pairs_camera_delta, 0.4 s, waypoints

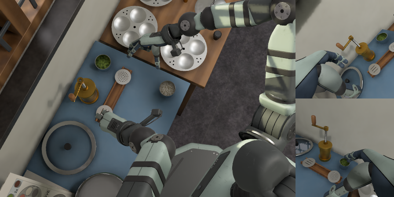R -12 -123 1154, -24 70 67, -91 -40 9, 81, tips 13 -11 103, 20 89 104, 5 90 105, -9 34 55. L -97 70 1055, -4 13 99, 88 47 -3, 58, tips 13 -4 105, 20 -74 106, 5 -74 105, -8 -34 55. Base. Camera 1272, 1 -23 -97

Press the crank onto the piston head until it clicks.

done
